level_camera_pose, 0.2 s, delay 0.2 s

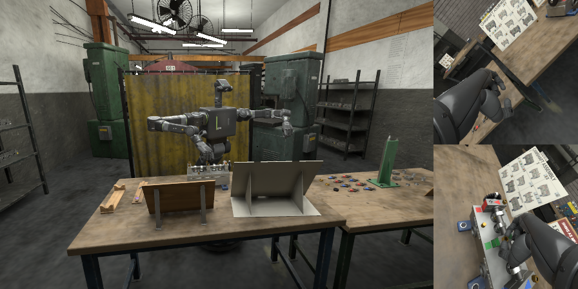R -66 448 1236, 0 100 0, 80 0 -60, 4, tips 19 33 107, 18 58 108, 7 45 69, -10 42 61, -22 40 55. L 536 386 1595, -1 100 -7, 11 7 99, 12, tips 17 -28 107, 18 -66 108, 6 -43 74, -10 -40 66, -22 -39 60. Base. Camera 590, 0 26 97, 100 1 0
R484612559500600500580500440004t500500500i500500500m500500500r500500500l500500500 L634596649499600493511507599012t500500500i500500500m500500500r500500500l500500500 B500500500

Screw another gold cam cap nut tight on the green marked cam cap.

R484612559500600500580500440006t492500499i508502500m500500499l501500500 L634597649499600493511507599012m500499499
